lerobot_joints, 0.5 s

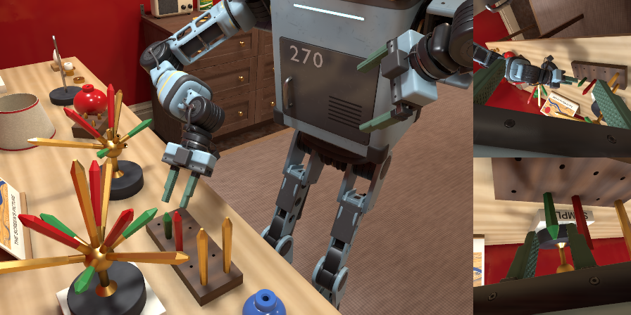R joints 58 41 -77 117 14 -67 65, 476 -120 114, 68 19 -71, -28 96 -1, 36. L joints 78 73 -45 134 -51 76 -162, 276 187 400, -14 -69 -71, 64 49 -59, 110. Torso joints 501. Base. Camera 921 436 697, -64 -54 -55, -66 75 2
{"right_j1.pos": 58.3, "right_j2.pos": 40.7, "right_j3.pos": -77.3, "right_j4.pos": 117.0, "right_j5.pos": 14.1, "right_j6.pos": -66.9, "right_j7.pos": 65.0, "right_grip.pos": 32, "left_j1.pos": 77.9, "left_j2.pos": 72.5, "left_j3.pos": -45.1, "left_j4.pos": 133.5, "left_j5.pos": -51.2, "left_j6.pos": 76.0, "left_j7.pos": -161.8, "left_grip.pos": 100, "t1.pos": 501.2, "forward.pos": 0.0, "left.pos": 0.0, "turn_left.pos": 0.0}

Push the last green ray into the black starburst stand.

{"right_j1.pos": 58.0, "right_j2.pos": 38.7, "right_j3.pos": -77.4, "right_j4.pos": 112.3, "right_j5.pos": 13.8, "right_j6.pos": -64.1, "right_j7.pos": 64.1, "right_grip.pos": 33, "left_j1.pos": 77.9, "left_j2.pos": 72.5, "left_j3.pos": -45.1, "left_j4.pos": 133.5, "left_j5.pos": -51.2, "left_j6.pos": 76.0, "left_j7.pos": -161.9, "left_grip.pos": 100, "t1.pos": 501.3, "forward.pos": 0.0, "left.pos": 0.0, "turn_left.pos": 0.0}
